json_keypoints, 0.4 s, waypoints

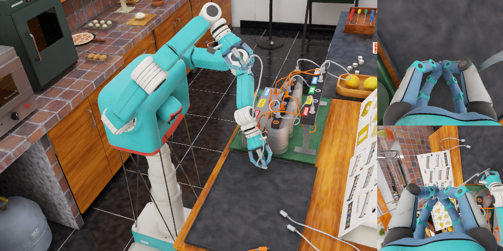R 509 -127 521, 66 -28 -70, -25 80 -55, 4, tips 0 -12 120, 3 0 115, 0 6 116, -16 0 121. L 563 -73 54, 48 -37 -80, 21 -83 51, 1, tips 0 11 121, 5 0 118, 0 -4 117, -15 0 123. Base. Camera 850 -1213 1138, -38 71 -59, 91 40 -11
{"right": {"points": [430.1, -93.4, 604.6, 512.5, -136.4, 527.6, 506.5, -117.0, 514.3], "thumb": [0.0, -12.0, 119.6], "index": [3.3, 0.0, 115.5], "middle": [0.0, 5.7, 115.9], "ring": [-15.7, 0.0, 121.4]}, "left": {"points": [505.1, -29.2, 149.9, 564.8, -82.0, 59.6, 560.4, -64.3, 48.8], "thumb": [0.0, 11.1, 121.3], "index": [5.2, 0.0, 117.7], "middle": [0.0, -3.6, 117.1], "ring": [-15.1, 0.0, 122.7]}, "base": [0.0, 0.0, 0.000]}

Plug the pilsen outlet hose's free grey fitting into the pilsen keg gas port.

{"right": {"points": [429.9, -93.4, 604.7, 511.8, -134.6, 526.6, 506.9, -118.7, 515.6], "thumb": [0.0, 10.0, 104.6], "index": [-24.7, 0.0, 85.5], "middle": [0.0, -24.2, 86.0], "ring": [25.4, 0.0, 70.4]}, "left": {"points": [505.1, -29.2, 150.0, 564.7, -81.5, 59.3, 560.5, -64.8, 49.1], "thumb": [0.0, -19.8, 93.4], "index": [-27.7, 0.0, 80.9], "middle": [0.0, 28.1, 81.3], "ring": [28.9, 0.0, 74.7]}}
